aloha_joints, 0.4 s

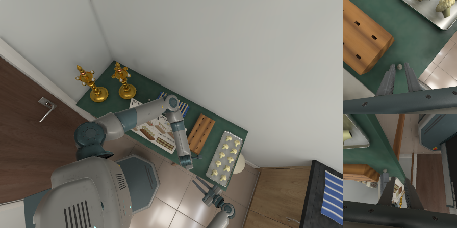R joints 29 30 -35 81 94 -89 91, 515 -122 84, -31 76 -57, -92 -38 0, 26. L joints 68 18 -110 104 46 -72 97, 527 26 34, 26 -1 -97, -4 -100 0, 26. Torso joints 860. Base. Camera 284 30 1227, 19 29 -94, 93 -35 9
[1.188, 0.318, -1.915, 1.819, 0.802, -1.264, 1.695, 0.20, 0.502, 0.521, -0.613, 1.407, 1.647, -1.553, 1.596, 0.20, 0.860, 0.000, 0.000, 0.000]

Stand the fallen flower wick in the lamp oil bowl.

[1.188, 0.318, -1.915, 1.816, 0.803, -1.262, 1.693, 0.00, 0.502, 0.521, -0.613, 1.407, 1.647, -1.553, 1.596, 0.20, 0.860, 0.000, 0.000, 0.000]
